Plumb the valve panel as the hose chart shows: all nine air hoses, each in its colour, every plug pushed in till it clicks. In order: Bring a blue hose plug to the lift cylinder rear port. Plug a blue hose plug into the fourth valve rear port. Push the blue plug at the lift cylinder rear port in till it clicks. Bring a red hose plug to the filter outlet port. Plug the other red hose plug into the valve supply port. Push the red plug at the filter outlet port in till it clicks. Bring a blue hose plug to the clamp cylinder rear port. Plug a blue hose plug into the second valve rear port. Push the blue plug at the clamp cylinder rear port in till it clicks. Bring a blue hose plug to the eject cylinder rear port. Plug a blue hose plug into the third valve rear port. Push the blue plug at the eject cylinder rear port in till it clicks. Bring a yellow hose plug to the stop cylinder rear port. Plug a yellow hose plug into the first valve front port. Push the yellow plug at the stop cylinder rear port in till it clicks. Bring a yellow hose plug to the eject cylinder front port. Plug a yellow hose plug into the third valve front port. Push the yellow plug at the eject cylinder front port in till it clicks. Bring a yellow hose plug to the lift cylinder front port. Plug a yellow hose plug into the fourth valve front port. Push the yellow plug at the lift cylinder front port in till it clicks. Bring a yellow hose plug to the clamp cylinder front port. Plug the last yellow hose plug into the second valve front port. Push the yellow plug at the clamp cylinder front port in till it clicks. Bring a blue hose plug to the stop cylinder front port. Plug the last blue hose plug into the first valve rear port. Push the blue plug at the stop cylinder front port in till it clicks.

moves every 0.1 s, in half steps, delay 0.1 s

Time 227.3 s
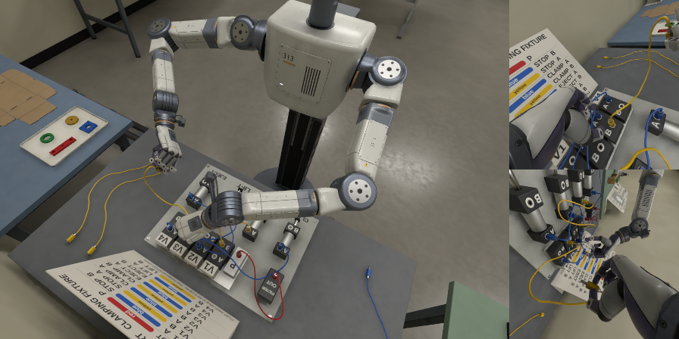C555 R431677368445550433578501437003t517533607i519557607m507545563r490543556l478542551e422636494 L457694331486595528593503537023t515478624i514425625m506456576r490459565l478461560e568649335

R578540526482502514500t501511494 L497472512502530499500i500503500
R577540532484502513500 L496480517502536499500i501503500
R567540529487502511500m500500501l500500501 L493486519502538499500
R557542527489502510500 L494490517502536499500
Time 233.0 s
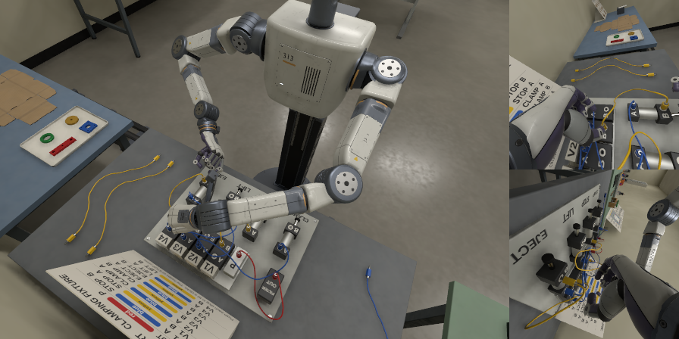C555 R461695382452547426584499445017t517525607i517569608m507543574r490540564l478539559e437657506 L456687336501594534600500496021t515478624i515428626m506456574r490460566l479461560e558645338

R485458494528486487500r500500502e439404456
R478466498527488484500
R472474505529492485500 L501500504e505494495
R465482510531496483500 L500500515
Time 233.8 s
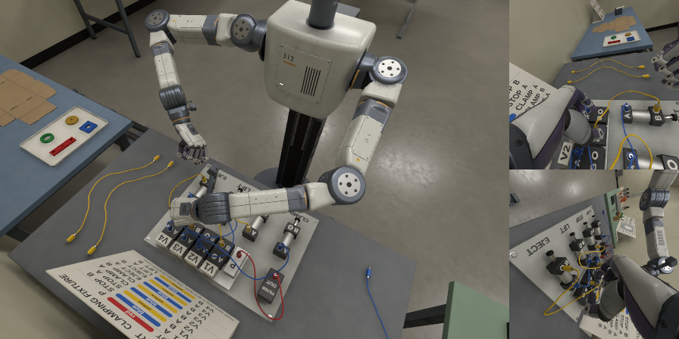C555 R450687385473582450589502455016t517525607i517569608m507543574r490540566l479539559e421629496 L456687343502594534600500495021t515478624i515428626m506456574r490460566l479461560e560645337

R458502520535502482500 L508504589500506500500
R457502522535502482500 L507502593500506500500
R455502522535502482500 L507506586
R455504522535502484500 L506514580500504498500e499510506
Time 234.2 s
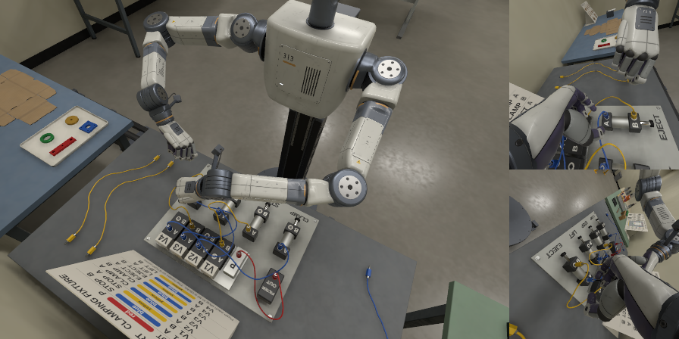C555 R441688391484595472589502454016t517525607i517569608m507543574r490540566l479539560e420630493 L458688361503594534600500491021t515478624i515428626m506456574r490460566l479461560e562648337

R456508520535500484500 L506522567500504500500e496512507
R456512518535502484500 L504534550502504500500e498516510
R456520518535502482500 L503546538
R457530516535502482500 L502550525
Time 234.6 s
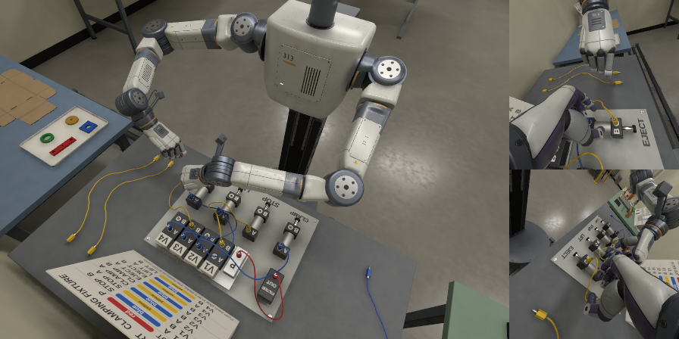C555 R432690396495600496589502454016t517525607i517569608m507543574r490540566l479539560e419633487 L459694374504594534599500488021t515478624i515428626m506456574r490460566l479461560e562651339

R460544512534502482500 L503548521
R462554511534504482500 L503542521
R463560509534506482500 L502534523
R461562509534504482500e503530431 L503524521
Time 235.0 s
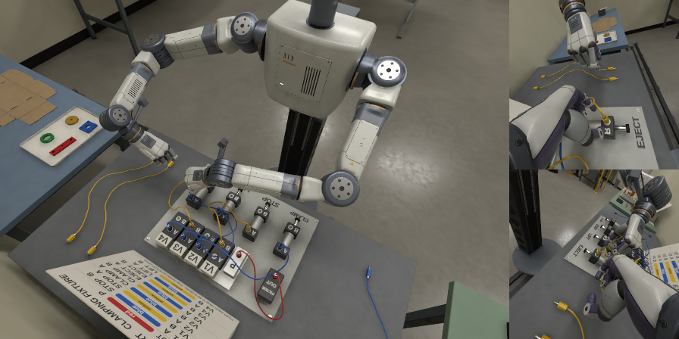C555 R425699400510598520588501453016t517525607i517569608m507543574r490540566l479539560e419640477 L460703379504594534599500488021t515478624i515428626m506456574r490460566l479461560e562656342

R463560507529504483500e504524429 L503516519
R467554506527504484500e509522432 L502510515
R476542506522504487500
R484530506517502492500
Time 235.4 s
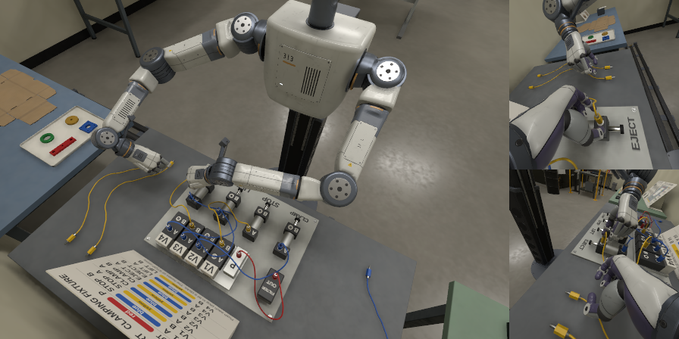C555 R418710402523590538587499450016t517525607i517569608m507543574r490540566l479539560e420645463 L460706382504594534599500488021t515478624i515428626m506456574r490460566l479461560e562659343

R491518504509500496500 L500500500i500501499
hold
hold
hold
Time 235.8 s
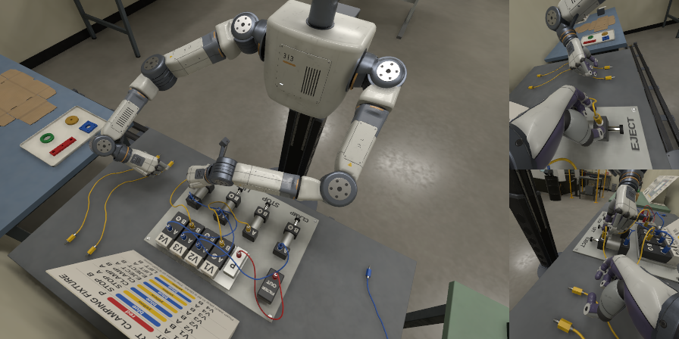C555 R417713403526586543586500450016t517525607i517569608m507543574r490540566l479539560e422648456 L460706382504594534599500488021t515478624i515429625m506456574r490460566l479461560e562659343

R501504504 L500502502t500496500i500503500
R506510510
R510520519500498500500 L500502500
R514528524 Lt500497500i500503500
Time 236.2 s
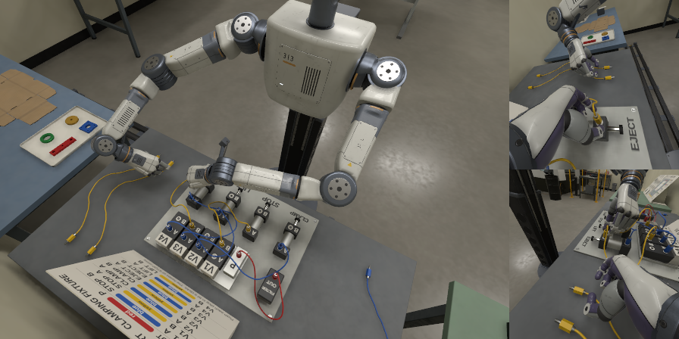C555 R418715404525587543586500450016t517525607i517569608m507543574r490540566l479539560e421648457 L460706382504594534599500488016t515475624i515431625m506456574r490460566l479461560e562659343

R515532529500498500500 Lt500497500
R515534529500498500500 Lt500497500i500503500
R511534521 Lt500497500i500503500
R509532515500498502500 Lt500497500i500503500
